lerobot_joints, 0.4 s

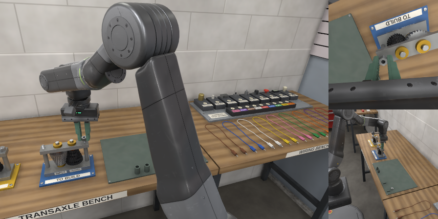R joints -30 34 74 0 71 -135, 549 209 121, 0 0 -100, 26 97 0, 16. Torso joints 429. Base. Camera -138 215 564, 82 -36 -45, -38 -92 6
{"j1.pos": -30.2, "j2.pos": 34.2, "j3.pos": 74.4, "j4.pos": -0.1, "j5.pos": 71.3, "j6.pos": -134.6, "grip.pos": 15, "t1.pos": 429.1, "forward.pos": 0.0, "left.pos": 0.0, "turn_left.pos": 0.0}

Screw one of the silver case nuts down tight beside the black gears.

{"j1.pos": -30.1, "j2.pos": 34.5, "j3.pos": 74.7, "j4.pos": -0.1, "j5.pos": 70.7, "j6.pos": -122.7, "grip.pos": 0, "t1.pos": 429.1, "forward.pos": -0.1, "left.pos": 0.2, "turn_left.pos": 0.0}
